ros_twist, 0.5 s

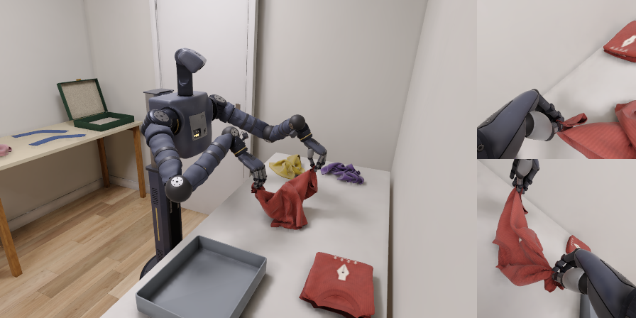R 466 -97 191, 3 0 -100, 100 3 3, 0, tips 17 57 121, 21 71 125, 3 63 125, -13 62 122, -27 64 109. L 650 143 208, 2 0 -100, -100 1 -2, 0, tips 13 -41 124, 21 -50 126, 2 -48 126, -13 -47 122, -28 -49 109. Base. Camera 939 -1148 742, -43 82 -36, 88 47 2

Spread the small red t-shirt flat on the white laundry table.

right_twist: {linear: {x: 0.001, y: -0.085, z: 0.085}, angular: {x: 0.03, y: -0.20, z: 0.17}}
right_gripper: {position: 0.000}
right_thumb: {thumb_x: 0.000, thumb_y: 0.000, thumb_z: 0.000}
right_index: {index_x: 0.000, index_y: 0.000, index_z: 0.000}
right_middle: {middle_x: 0.000, middle_y: 0.000, middle_z: 0.000}
right_ring: {ring_x: 0.000, ring_y: 0.000, ring_z: 0.000}
right_little: {little_x: 0.000, little_y: 0.000, little_z: 0.000}
left_twist: {linear: {x: -0.104, y: 0.065, z: 0.076}, angular: {x: -0.01, y: -0.21, z: -0.18}}
left_gripper: {position: 0.000}
left_thumb: {thumb_x: 0.000, thumb_y: 0.000, thumb_z: 0.000}
left_index: {index_x: 0.000, index_y: 0.000, index_z: 0.000}
left_middle: {middle_x: 0.000, middle_y: 0.000, middle_z: 0.000}
left_ring: {ring_x: 0.000, ring_y: 0.000, ring_z: 0.000}
left_little: {little_x: 0.000, little_y: 0.000, little_z: 0.000}
cmd_vel: {linear: {x: 0.000, y: 0.000}, angular: {z: 0.000}}
